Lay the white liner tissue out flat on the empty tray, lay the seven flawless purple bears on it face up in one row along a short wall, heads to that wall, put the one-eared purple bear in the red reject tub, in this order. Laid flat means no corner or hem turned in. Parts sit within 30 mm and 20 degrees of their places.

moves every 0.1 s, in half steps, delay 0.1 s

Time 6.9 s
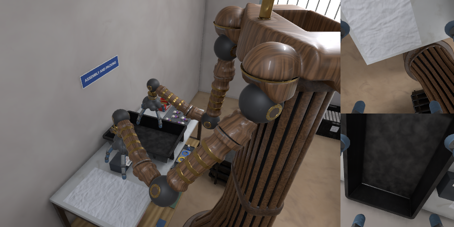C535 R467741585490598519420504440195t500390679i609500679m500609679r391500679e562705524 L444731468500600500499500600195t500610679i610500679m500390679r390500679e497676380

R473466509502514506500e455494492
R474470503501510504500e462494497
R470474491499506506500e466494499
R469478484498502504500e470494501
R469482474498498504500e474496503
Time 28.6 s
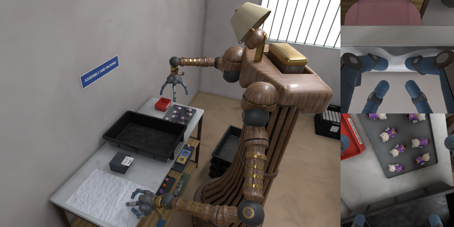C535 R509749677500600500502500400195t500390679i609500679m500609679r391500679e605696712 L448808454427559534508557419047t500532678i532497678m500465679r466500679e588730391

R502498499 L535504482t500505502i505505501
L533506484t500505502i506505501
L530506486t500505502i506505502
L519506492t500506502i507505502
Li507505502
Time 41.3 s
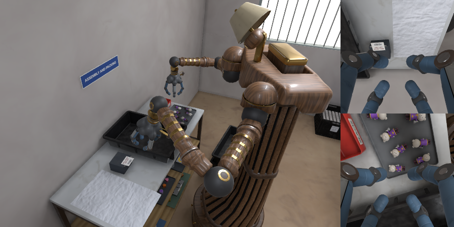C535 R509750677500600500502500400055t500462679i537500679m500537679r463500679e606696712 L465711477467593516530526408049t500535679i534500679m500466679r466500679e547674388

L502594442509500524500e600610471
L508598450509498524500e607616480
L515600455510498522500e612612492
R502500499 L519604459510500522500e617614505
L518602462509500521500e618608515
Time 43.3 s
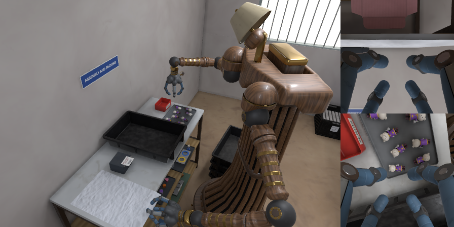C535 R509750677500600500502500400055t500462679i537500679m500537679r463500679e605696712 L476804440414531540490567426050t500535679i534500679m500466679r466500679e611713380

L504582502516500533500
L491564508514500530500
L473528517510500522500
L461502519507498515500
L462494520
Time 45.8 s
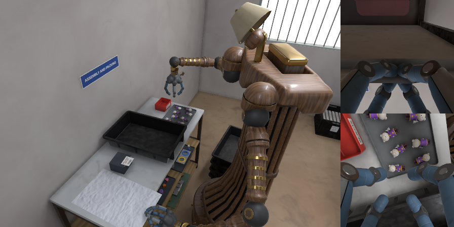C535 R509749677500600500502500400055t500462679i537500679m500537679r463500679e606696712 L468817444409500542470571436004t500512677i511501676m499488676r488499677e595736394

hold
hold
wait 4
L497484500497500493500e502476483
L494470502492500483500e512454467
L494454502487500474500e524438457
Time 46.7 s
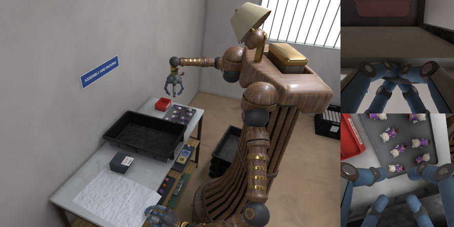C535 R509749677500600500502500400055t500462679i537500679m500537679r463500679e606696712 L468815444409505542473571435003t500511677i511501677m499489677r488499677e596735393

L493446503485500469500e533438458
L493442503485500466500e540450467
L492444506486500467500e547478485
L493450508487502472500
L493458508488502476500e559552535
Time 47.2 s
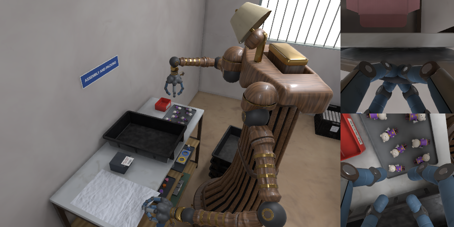C535 R509750677500600500502500400055t500462679i537500679m500537679r463500679e606696712 L465802446415536539493566425003t500511677i511501677m499488677r488499677e606723385

L494462505490502478500e536552535
L490454503489500473500e497520513
L484440505485500469500e460484486
L476424509484500467500
L470410511485500466500
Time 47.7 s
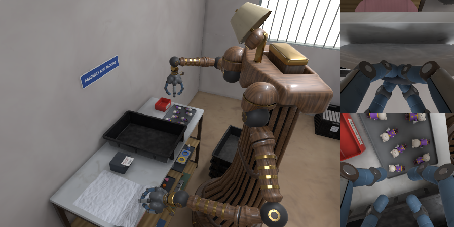C535 R509749677500600500502500400055t500462679i537500679m500537679r463500679e605696712 L462789447428560534508556418003t500511677i511501677m499488677r488499677e612730389

L467402516484500464500
L465396518482500465500e369412472
L465392518485500469500
L468390518489500473500
L470390517490500478500
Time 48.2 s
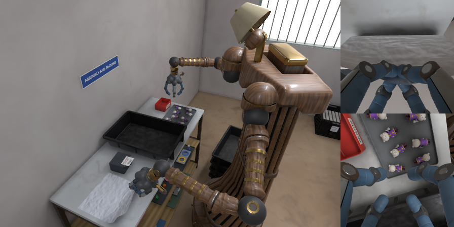C535 R509750677500600500502500400055t500462679i537500679m500537679r463500679e605696712 L454762451450584523524539411003t500511677i511501677m499488677r488499677e582708381

L473390514491502479500
L474388513492502481500e410394513
L476388512492500481500e420396518
L482388509493500485500e431406522
Re496498501 L488388507495500491500e451420519
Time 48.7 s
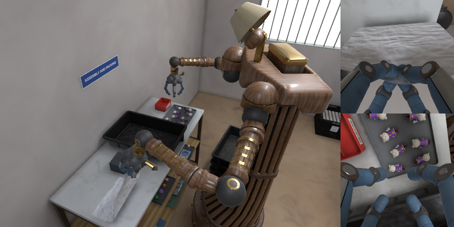C535 R509749677500600500502500400055t500462679i537500679m500537679r463500679e606696712 L447733454467593516530526408003t500511677i511501677m499488677r488499677e557680383

Re496494501 L495388504498500494500e469430515
L499386498e476434514
L500392497499500498500e484436513
L502388499499500498500e486432514
L504388502500500497500e485436517
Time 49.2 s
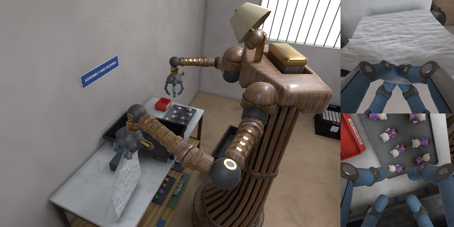C535 R509750677500600500502500400055t500462679i537500679m500537679r463500679e606695712 L446702455470595513531523408003t500511677i511501677m499488677r488499677e550660386

L506390508e481440521
L521406526499498498500e485446520
L539424551499496498500e489446519
L555452574499492498500e491456518
L562476586500490500500e488466517
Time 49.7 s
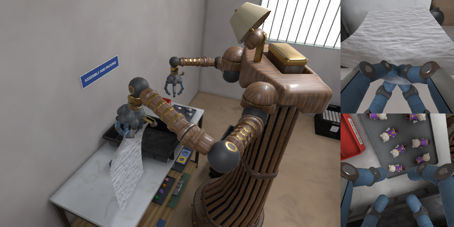C535 R509750677500600500502500400055t500462679i537500679m500537679r463500679e606695712 L451677463472595512533522408003t500511677i511501677m499488677r488499677e548644390

L564488589500492500500e485474517
L566492588502492499500e482472522
L567492590502492499500e480466526
L567490592502492499500e474462534
L566490591502492499500e470464537
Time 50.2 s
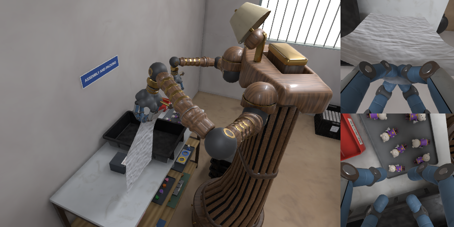C535 R509749677500600500502500400055t500462679i537500679m500537679r463500679e606695712 L469674488470595509541521411003t500511677i511501677m499488677r488499677e545634396

L566492591502492499500e469464541
L566490588502492499500e451488547
L566490588502492499500e442496555
L564492589502492499500
L566490591502492499500e448474570
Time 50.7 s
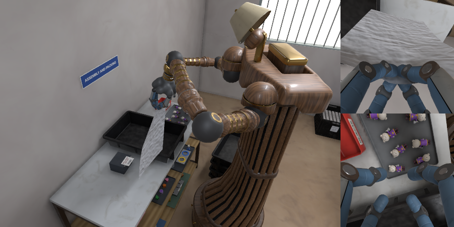C535 R509750677500600500502500400055t500462679i537500679m500537679r463500679e606695712 L486671513470595507549521415003t500511677i511501677m499488677r488499677e534626408

L567488590502492499500e442484578
L567490590502492499500e434498587
L565490587502492499500e446486592
L563490585502492499500e457478594
L554492570502492499500e457496586
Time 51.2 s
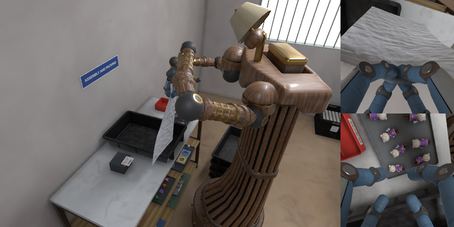C535 R509750677500600500502500400055t500462679i537500679m500537679r463500679e606695712 L504669538470595504556521420003t500511677i511501677m499488677r488499677e520620430

L540494550e464506567
L524496527502498499500e480502539
hold
hold
hold
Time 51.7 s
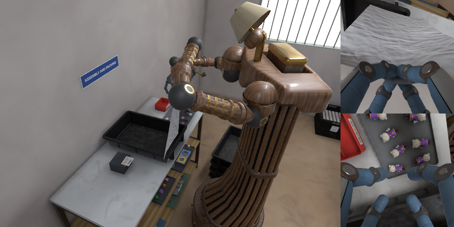C535 R509750677500600500502500400055t500462679i537500679m500537679r463500679e606695712 L511668548470595503559521422003t500511677i511501677m499488677r488499677e514618444

hold
hold
hold
hold
hold
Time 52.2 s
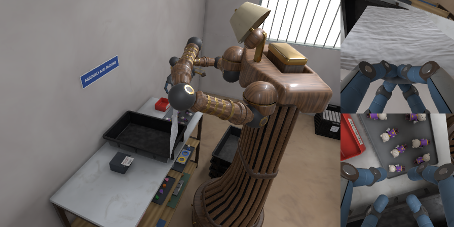C535 R509750677500600500502500400055t500462679i537500679m500537679r463500679e606695712 L511668548470595504558521422003t500511677i511501677m499488677r488499677e514618444

hold
hold
hold
hold
hold
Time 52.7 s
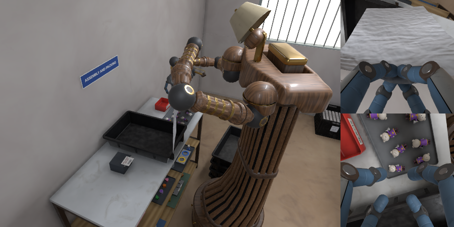C535 R509750677500600500502500400055t500462679i537500679m500537679r463500679e606695712 L511668548470595504558521422003t500511677i511501677m499488677r488499677e514618444

hold
hold
hold
hold
hold
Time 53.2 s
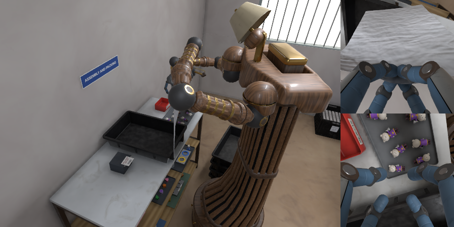C535 R509750677500600500502500400055t500462679i537500679m500537679r463500679e606695712 L511668548470595504558521422003t500511677i511501677m499488677r488499677e514618444

B501500499
B505500490
B514499473
B523499456
B529498444
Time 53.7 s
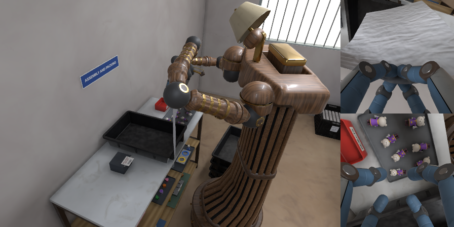C535 R513749683500600500497500400055t500462679i537500679m500537679r463500679e609695713 L508667554470595506554522419003t500511677i511501677m499488677r488499677e507618448

B532497440
B531497442
B525498451
B516499466
B507500484
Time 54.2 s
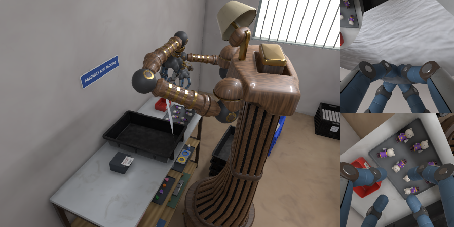C535 R527750706500600500477500403055t500462679i537500679m500537679r463500679e629695714 L496668581472596511537521409003t500511677i511501677m499488677r488499677e475618477

L508496491501500502500
hold
hold
hold
hold
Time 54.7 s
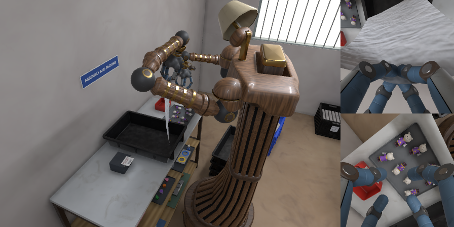C535 R530749706500600500475500403055t500462679i537500679m500537679r463500679e632695714 L497668581472595512535522409003t500511677i511501677m499488677r488499677e471618481

hold
hold
hold
hold
hold
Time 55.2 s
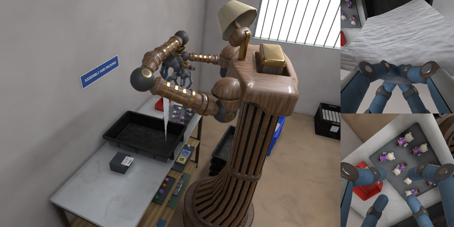C535 R529750706500600500475500403055t500462679i537500679m500537679r463500679e632695714 L496668582472595512535522409003t500511677i511501677m499488677r488499677e471618481

hold
hold
hold
hold
hold
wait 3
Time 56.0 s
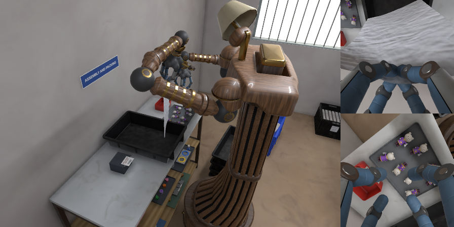C535 R529750706500600500475500403055t500462679i537500679m500537679r463500679e632695714 L496668582472595512535522409003t500511677i511501677m499488677r488499677e471618481

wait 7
L505500496498500501500
L508502494497500503500
L509504495497498503500
L509502495495498504500
L509502495
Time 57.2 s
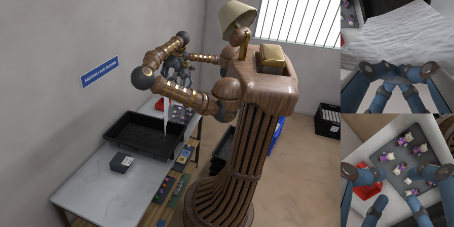C535 R529750706500600500475500403055t500462679i537500679m500537679r463500679e632695714 L497669581470595509536520409003t500511677i511501677m499488677r488499677e471617482

L509502495497500500500
L505500496497500500500
L502500496
hold
hold
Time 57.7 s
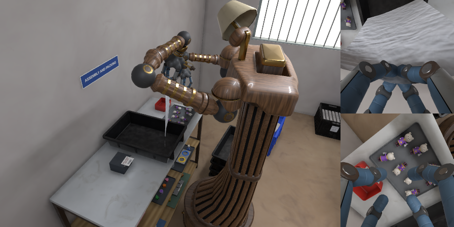C535 R529750706500600500475500403055t500462679i537500679m500537679r463500679e632695714 L498669581470595507535518408003t500511677i511501677m499488677r488499677e472615484

hold
L502498496
L501498494
L502498493
hold
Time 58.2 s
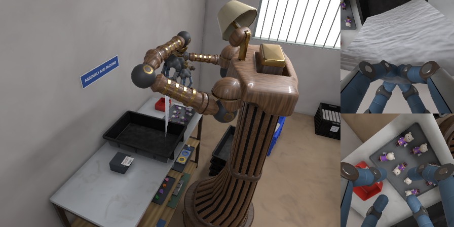C535 R529750706500600500475500403055t500462679i537500679m500537679r463500679e632695714 L498669581470595507535518408003t500511677i511501677m499488677r488499677e472615484

L502498496
hold
hold
hold
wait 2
L503502495500506500500
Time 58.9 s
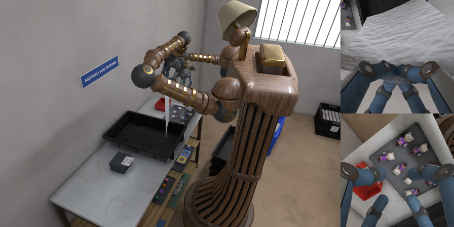C535 R529750706500600500475500403055t500462679i537500679m500537679r463500679e632695714 L498669581470595507535518408003t500511677i511501677m499488677r488499677e472615484

L506504495500514500500
L508508494500520500500
L509510492500526500500
L509510492501528502500
L508510494503526500500
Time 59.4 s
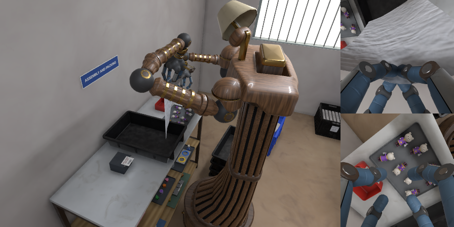C535 R529750706500600500475500403055t500462679i537500679m500537679r463500679e632695714 L500671580471595512519518403003t500511677i511501677m499488677r488499677e470620482

L508508494502520499500
L505504493500514500500
hold
hold
hold
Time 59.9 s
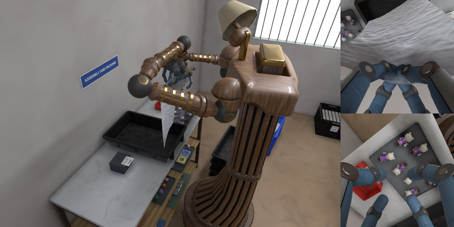C535 R529750706500600500475500403055t500462679i537500679m500537679r463500679e632695714 L500673580473595516506519402003t500511677i511501677m499488677r488499677e468625480

hold
hold
hold
hold
hold
